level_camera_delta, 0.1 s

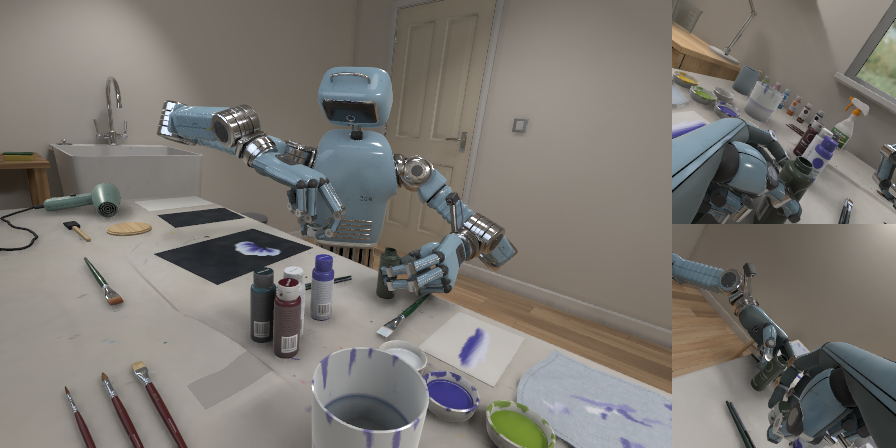R -27 188 620, 5 100 -3, 90 -6 -42, 17, tips 16 72 127, 27 104 127, 6 105 128, -10 64 58, -22 62 51. L 116 242 574, -92 34 19, 21 0 98, 27, tips 17 -69 126, 26 -112 127, 6 -113 127, -10 -64 57, -22 -63 51. Camera 293, 2 27 96, 100 -7 0

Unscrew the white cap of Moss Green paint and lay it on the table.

R467523514501519500485t502521491i497486496m500486496r500500500l501500500 L500501500500500500485t501483496i498515497m499513497r500500500l501500500
